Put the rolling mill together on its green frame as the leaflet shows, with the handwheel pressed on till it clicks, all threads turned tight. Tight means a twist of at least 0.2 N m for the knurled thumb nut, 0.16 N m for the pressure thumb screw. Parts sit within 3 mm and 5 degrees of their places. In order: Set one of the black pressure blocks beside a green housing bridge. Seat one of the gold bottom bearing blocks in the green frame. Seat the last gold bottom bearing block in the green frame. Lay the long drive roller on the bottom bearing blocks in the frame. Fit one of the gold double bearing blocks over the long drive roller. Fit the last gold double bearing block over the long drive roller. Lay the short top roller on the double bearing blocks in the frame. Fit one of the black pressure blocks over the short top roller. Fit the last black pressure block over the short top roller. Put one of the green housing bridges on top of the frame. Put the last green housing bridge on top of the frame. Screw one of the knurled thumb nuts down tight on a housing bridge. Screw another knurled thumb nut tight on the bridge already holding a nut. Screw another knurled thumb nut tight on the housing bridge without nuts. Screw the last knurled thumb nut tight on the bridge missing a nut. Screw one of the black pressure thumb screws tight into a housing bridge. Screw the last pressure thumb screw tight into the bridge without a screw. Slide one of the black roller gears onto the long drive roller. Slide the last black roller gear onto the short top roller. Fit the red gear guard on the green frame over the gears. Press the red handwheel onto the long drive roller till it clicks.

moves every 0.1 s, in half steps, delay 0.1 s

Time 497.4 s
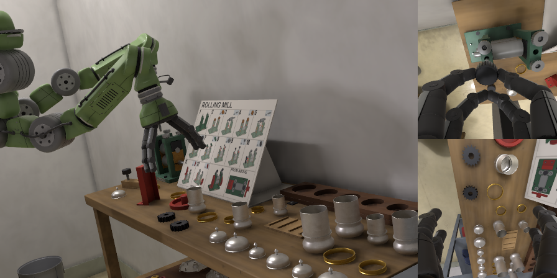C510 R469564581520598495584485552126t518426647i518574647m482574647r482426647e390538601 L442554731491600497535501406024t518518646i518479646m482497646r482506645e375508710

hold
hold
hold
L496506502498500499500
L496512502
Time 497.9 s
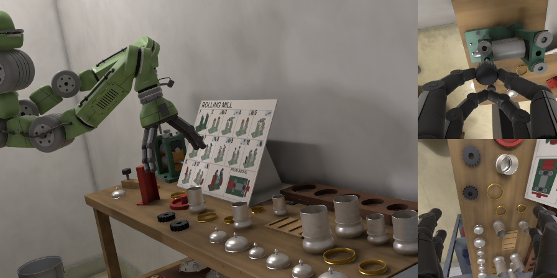C510 R469564581520598495584485552126t518426647i518574647m482574647r482426647e390538601 L442555731491600498535501406024t518518646i518479646m482497646r482506645e375509710

L496516502
L497514501
L496508499
hold
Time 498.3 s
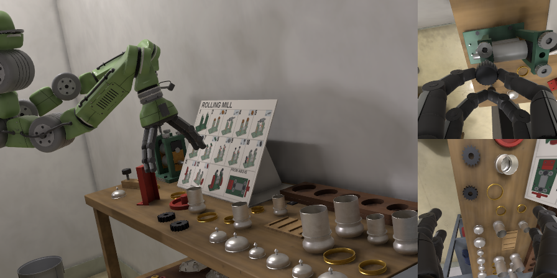C510 R469564581520598495584485552126t518426647i518574647m482574647r482426647e390538601 L442558731491600497535500407024t518518646i518479646m482497646r482506645e375512711

hold
L497496505499526502500
L496496509499554502500
L498496513500580500500
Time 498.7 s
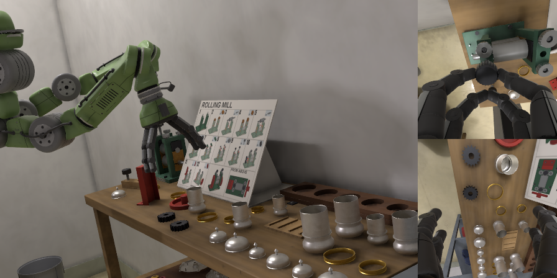C510 R469564581520598495584485552126t518426647i518574647m482574647r482426647e390538601 L441559731490599497528500404024t519519646i518479646m482497646r482506645e375512710

L499496516500600500500
L503496517500612500500e503514499
L506496516498614499500e499504497
L508496513498614499500e497506498
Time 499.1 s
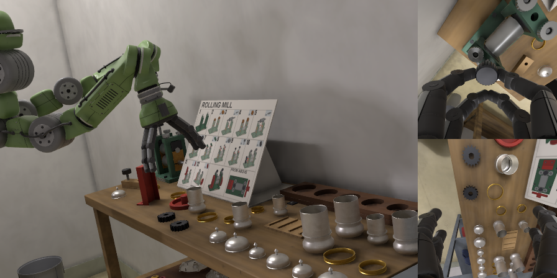C510 R469564581520598495584485552126t518426647i518574647m482574647r482426647e390538601 L442559734490599505460500408024t518519646i518479646m482497646r482506645e376516710

L510496510501614498500e495508497
L513496506501612498500e495506497
L515496503498612499500
L516496498498614499500
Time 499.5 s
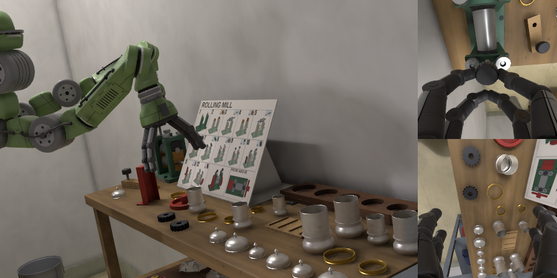C510 R469564581520598495584485552126t518426647i518574647m482574647r482426647e390538601 L444559737497599510405500468024t518519646i518479646m482497646r482506645e375517709

L515496496500614500500e500520500
L513496492500614500500
L511496488500614500500
L509496487498614499500
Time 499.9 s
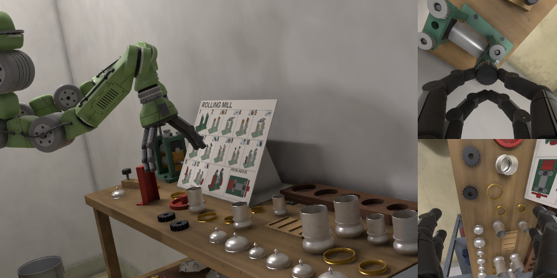C510 R469564581520598495584486552126t518426647i518574647m482574647r482426647e390538601 L448559737505599509413500550024t518519646i518479646m482497646r482506645e375522710

L506496485498614499500
L502496482500612500500e504502505
L499496480500612500500e504494505
Re502502501 L495496482500614500500e499484504
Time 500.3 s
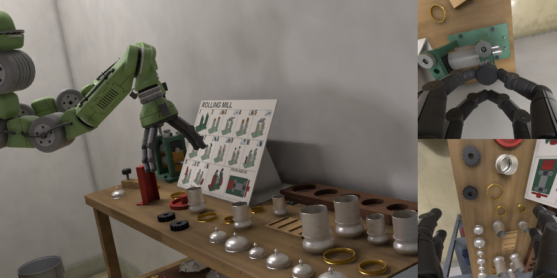C510 R469564581520598495584486552126t518426647i518574647m482574647r482426647e390538601 L450559734510599502480500598024t518519646i518479646m482497646r482506645e375525711

L492496483500614500500
L487496484500612500500
L485496487500612500500
L482496490500612500500
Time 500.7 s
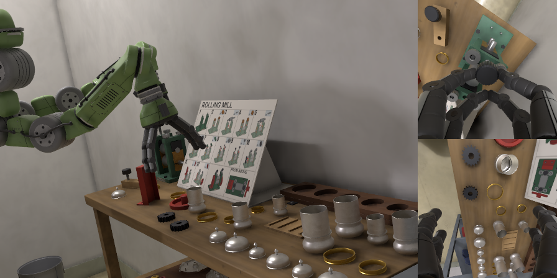C510 R469564581520598495584486552126t518426647i518574647m482574647r482426647e390538601 L450559730508599494560500580024t518519646i518479646m482497646r482506645e375524712

L481496492499612502500
L481496496499612502500
L481496499500610500500t500474487i500538479m500536473r500465475
L482496502500592500500t500491497i500515495m500514493r500486494
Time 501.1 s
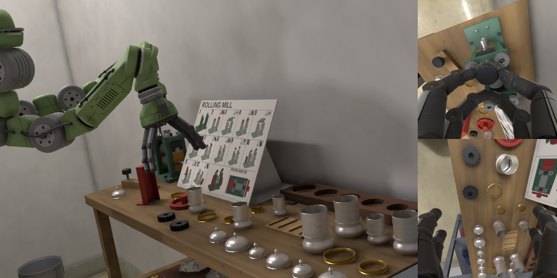C510 R469564581520598495584485552126t518426647i518574647m482574647r482426647e390538601 L446559728500599489600501509024t519519646i518479646m482497646r482506645e377522712

L486496503500566500500t500501500i500500501m500500501r500500501
L492496502500536500500t500501500i500499500m500499500r500501500
L496498502500514500500t500501500i500499500m500499499r500501499
L496498502t500501500i500499500m500499499r500501499
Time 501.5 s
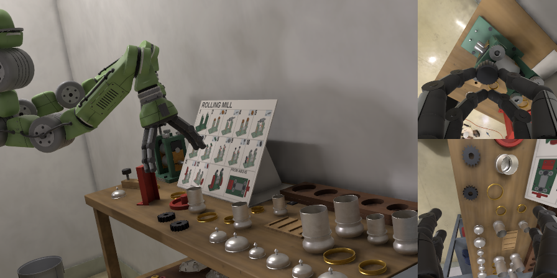C510 R469564581520598495584485552126t518426647i518574647m482574647r482426647e390538601 L444559729495599491591500459029t519522646i518477647m482495647r482508647e376519712

L497498501500494500500t500505500i500495500m500494500r500506500
L500498500500472500500t500511500i500489499m500484500r500517500
L503498499500448500500t500509500i500492500m500480500r500517500
L506498499501420498500t500503500i500496500m500484500r500513500
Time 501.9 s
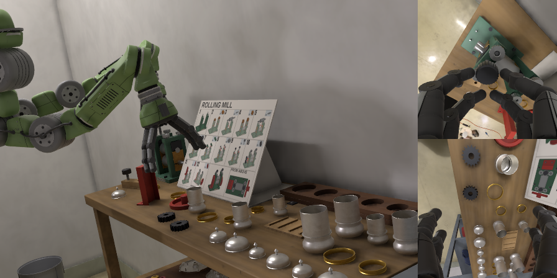C510 R469564581520598495584485552126t518426647i518574647m482574647r482426647e390538601 L444558729496599490594501466039t519527646i518472646m482488647r482514646e377519712

L510500500501400498500t500498500i500501500
L512498503500390500500t500496500i500504500
L511498505500388500500i500504500
L509498508501388498500
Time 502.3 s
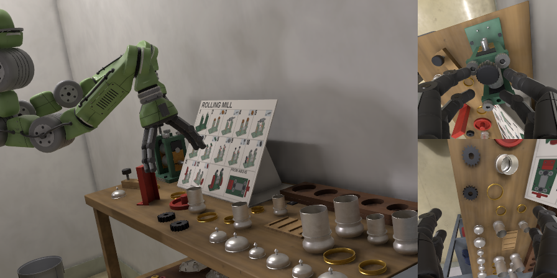C510 R469564581520598495584485552126t518426647i518574647m482574647r482426647e390538601 L447559729503599490594501534044t519529646i518469646m482473647r482527646e375518712

L508498510501388498500
L505498513500388500500
L503498514498388499500
L499498516501388498500e498504496
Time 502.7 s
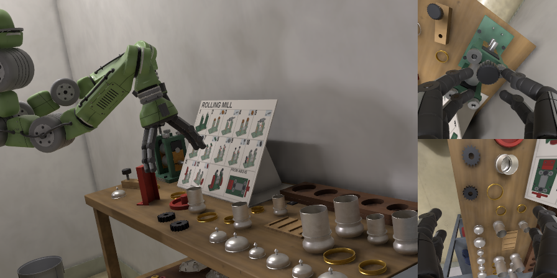C510 R469564581520598495584485552126t518426647i518574647m482574647r482426647e390538601 L450558731509600496538500593040t519528646i518472646m482473647r482527646e373516711

L496500517501388498500e502508497
L493500514500388500500e504506498
L489496512500386500500e504498498
L485498512500386500500e506498499
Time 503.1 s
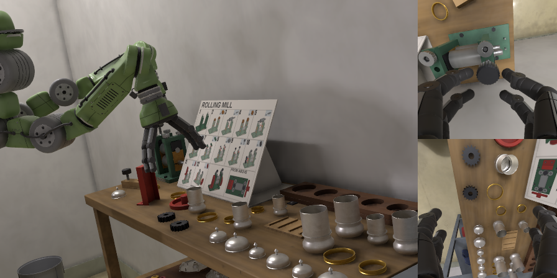C510 R469564581520598495584485552126t518426647i518574647m482574647r482426647e390538601 L450558735509599504456500590040t519528646i518472646m482473647r482527646e372516710

L484498509500388500500e506496499
L483500508500388500500e507496500
L482498505500388500500e511496502
L483498500500386500500e511496502
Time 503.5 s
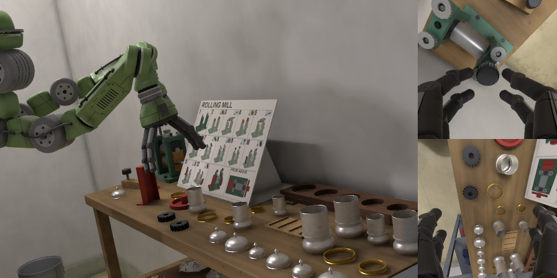C510 R469564581520598495584485552126t518426647i518574647m482574647r482426647e390538601 L447558737503599510404500527040t519528646i518472646m482473647r482527646e373516709

L482500498500386500500e511492502
L483498496501388498500e509490504
L484498492500388500500e508490503
Re502502501 L486500488500386500500e507490505
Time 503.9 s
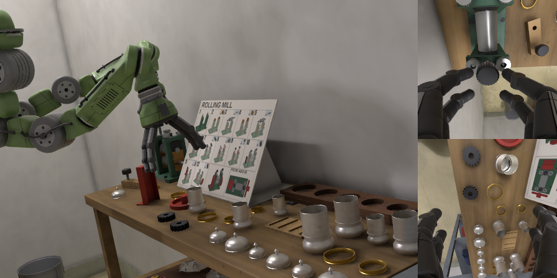C510 R469564581520598495584485552126t518426647i518574647m482574647r482426647e390538601 L444558736495599509416500446040t519528646i518472646m482473647r482527646e375514710

Re503504499 L489498488500386500500e507490505
Re503504499 L492498487500386500500e504492505
Re503504499 L495498487500390500500e502492504
L496498488500410500500e502494504
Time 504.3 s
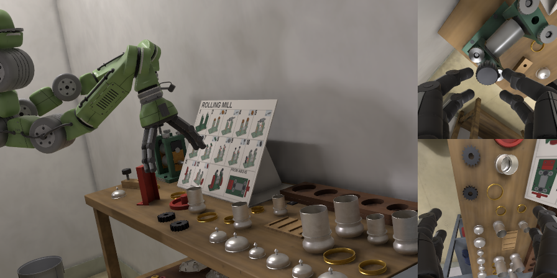C510 R469564581520598495584485552126t518426647i518574647m482574647r482426647e390538601 L442558733490599502484500401040t519528646i518472646m482473647r482527646e376512710

Re503502499 L498498492500434500500t500498500i500502500m500503500r500498500e501494503
L498498496500464500500t500496500i500504500m500505500r500496500
Lt500496500i500504500m500505500r500496500
Lt500496500i500504500m500505500r500496500
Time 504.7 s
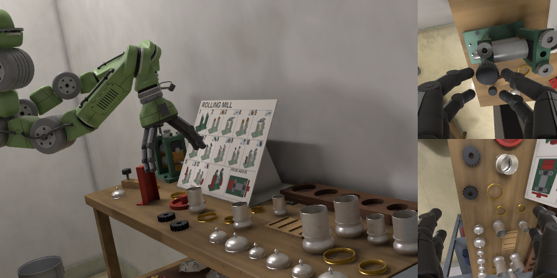C510 R469564581520598495584485552126t518426647i518574647m482574647r482426647e390539601 L442558731490599497534500406036t519526646i518474646m482475647r482526646e376511711

L497500501t500496500i500504500m500505500r500496500
Lt500496500i500504500m500505500r500496500
Lt500501500i500499500m500505500r500496500
L497500501500502500500i500499500m500505500r500496500
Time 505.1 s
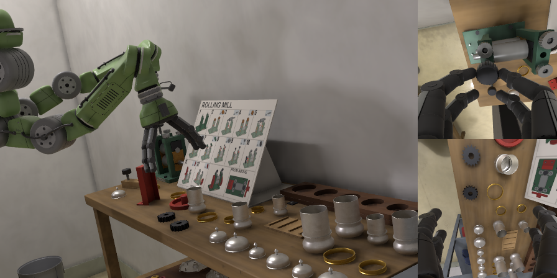C510 R469564581520598495584485552126t518426647i518574647m482574647r482426647e390539601 L442558731490599497535500406029t519522647i518477647m482481647r482521646e376511711

Lm500505500r500496500
Lm500505500r500496500
Lm500505500r500496500
L496498499501502498500m500505500r500496500
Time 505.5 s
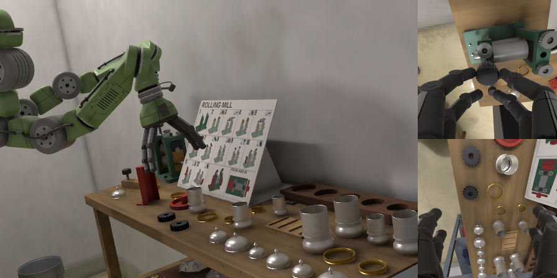C510 R469564581520598495584485552126t518426647i518574647m482574647r482426647e391539601 L442559731489599497534500406032t519524646i518476647m482486647r482516646e376511711

Lm500505500r500496500
Lm500505500r500496500
Lm500505500r500496500
Lr500496500
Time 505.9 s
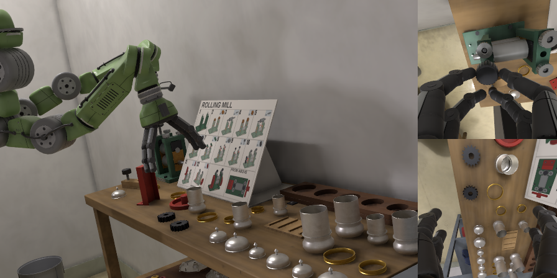C510 R469564581520598495584485552126t518426647i518574647m482574647r482426647e390539601 L442559731490599497533501406032t519524646i518476647m482492647r482512646e375511711

Lr500496500
L496500502498502499500r500495500
Lr500495500
L497498501500500500500t500487495i500520493m500520489r500482490
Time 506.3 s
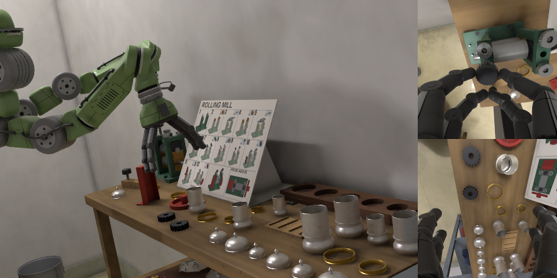C510 R469564581520598495584485552126t518426647i518574647m482574647r482426647e390539601 L442559731490599497532500405032t519524646i518476647m482494647r482508647e375511711

Lt500473488i500538481m500537474r500466476
Lt500465481i500548469m500546459r500456462
Li500546470
Lt500469484i500544473m500543464r500460467
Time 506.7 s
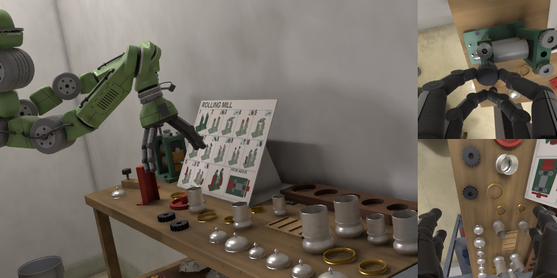C510 R469564581520598495584486552126t518426647i518574647m482574647r482426647e390539601 L442559731490599497532500405025t519520645i518479646m482496646r482505645e375511711

L496496499t500475489i500537481m500537473r500466476
Lt499482493i500529488m500529482r500473484
Lt499486495i500523491m500524486r500479488
L496496499
Lt500481493i500528488m500529482r500473484
Lt500477490i500533484m500533477r500469479
L494496501500512500500t500472487i500539478m500539470r500463473
L495496504500536500500t500470484i500543474m500542465r500460468
L494496508500564500500t500467482i500547470m500545461r500457464
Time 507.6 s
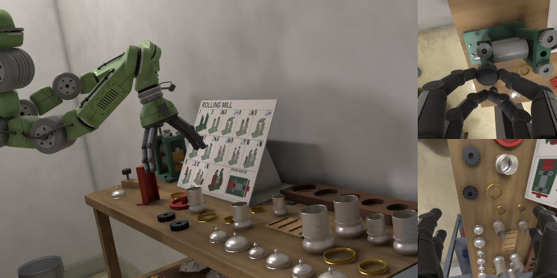C510 R469564581520598495584486552126t518426647i518574647m482574647r482426647e390539601 L442559732490599497530500404025t519520646i518479646m482497646r482506646e375511711

Re498494499 L497496512500592500500t500469484i500544473m500542465r500459468
L497496515500608500500t500475488i500537480m500536473r500465476e506522499
L500496514498612499500t499472486i500541476m500540468r500462471e501514498
L505496513498614499500t499469483i500545472m500543463r500458466e497508498
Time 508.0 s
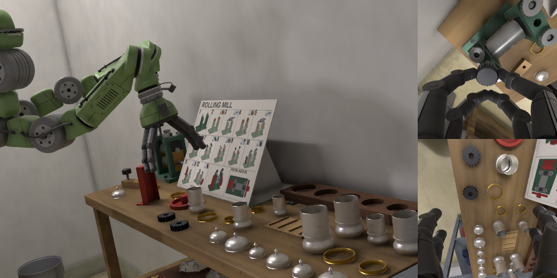C510 R469564581520598495584486552126t518426647i518574647m482574647r482426647e390538601 L442559734490599504468500405025t519520645i518479646m482497646r482506646e376515710

L507496512500614500500t499467482i500547470m500545461r500457464e495506497
L509496508501614498500e495508497
L510496507500614500500e494508498
L512496503500614500500m500544461
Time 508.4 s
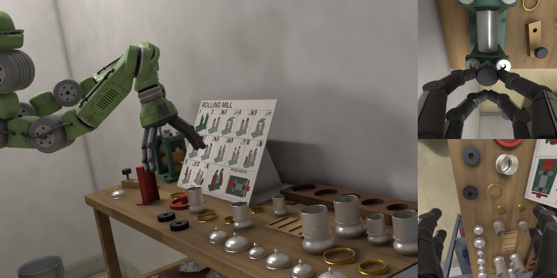C510 R469564581520598495584485552126t518426647i518574647m482574647r482426647e390538601 L444559736496599510408500461024t518520645i518479646m482497646r482506645e375517709

L513496502500614500500
L512496496498614499500
L512496493498614499500
L511496491500614500500
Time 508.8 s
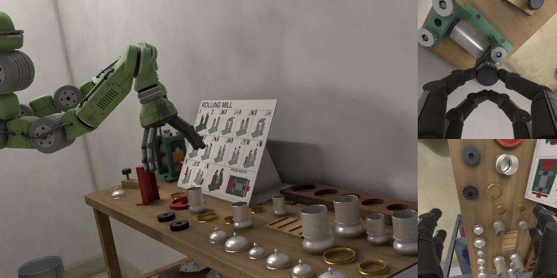C510 R469564581520598495584485552126t518426647i518574647m482574647r482426647e390538601 L447559737505599509410500543024t518520646i518480646m482497646r482506645e375523710

L508496488500614500500e504506505
L505496486500614500500e501498506
L503496485500614500500e501494506
L498496484500614500500e504492508
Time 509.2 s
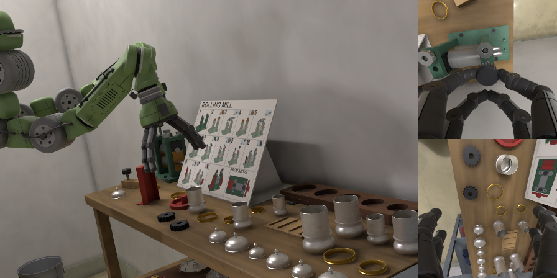C510 R469564581520598495584485552126t518426647i518574647m482574647r482426647e390538601 L450559734510599503473500596024t518520646i518480646m482497646r482506645e375525711

Re502502501 L497496483500614500500e501484506
L494496484499614502500
L488496485499614502500
L487496487498614499500
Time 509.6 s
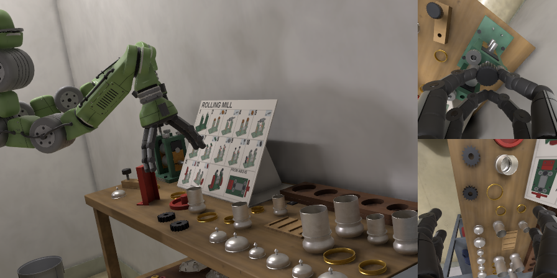C510 R469564581520598495584485552126t518426647i518574647m482574647r482426647e390538601 L449559731508600495554500584024t518520645i518479646m482497646r482506645e375523711

L485496490498614499500
L481496492500614500500
L482496495500614500500
L482496498500602500500t500482493i500526489m500526484r500475486
